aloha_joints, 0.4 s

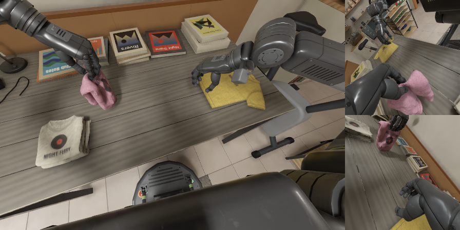R joints 107 72 -87 131 86 -60 19, 439 -200 901, 0 0 -100, 74 67 0, 34, tips 15 23 125, 21 71 126, 4 71 125, -13 71 121, -27 74 110. L joints 107 48 -82 89 122 -85 -57, 517 183 947, 2 7 -100, 19 98 7, 0, tips 16 -38 125, 22 -52 126, 7 -52 126, -13 -47 122, -28 -49 109. Torso joints 179. Base. Head -12 52. Camera 175 -16 1240, 43 -13 -89, -20 -98 4
[1.875, 0.835, -1.425, 1.559, 2.127, -1.483, -0.989, 0.00, 0.016, -0.038, 0.125, 0.022, -0.052, 0.126, 0.007, -0.052, 0.126, -0.013, -0.047, 0.122, -0.028, -0.049, 0.109, 1.874, 1.265, -1.518, 2.289, 1.499, -1.050, 0.337, 0.35, 0.015, 0.023, 0.125, 0.021, 0.071, 0.126, 0.004, 0.071, 0.125, -0.013, 0.071, 0.121, -0.027, 0.074, 0.110, 0.179, 0.000, 0.000, 0.000, -0.208, 0.914]

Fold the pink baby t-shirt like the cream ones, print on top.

[1.874, 0.843, -1.426, 1.564, 2.112, -1.444, -0.923, 0.00, 0.020, -0.075, 0.105, 0.019, -0.030, 0.116, 0.005, -0.041, 0.120, -0.013, -0.047, 0.122, -0.028, -0.049, 0.109, 1.874, 1.265, -1.519, 2.289, 1.499, -1.050, 0.337, 0.35, 0.015, 0.023, 0.125, 0.021, 0.072, 0.126, 0.004, 0.072, 0.125, -0.012, 0.071, 0.121, -0.027, 0.074, 0.110, 0.179, 0.000, 0.000, 0.000, -0.208, 0.914]
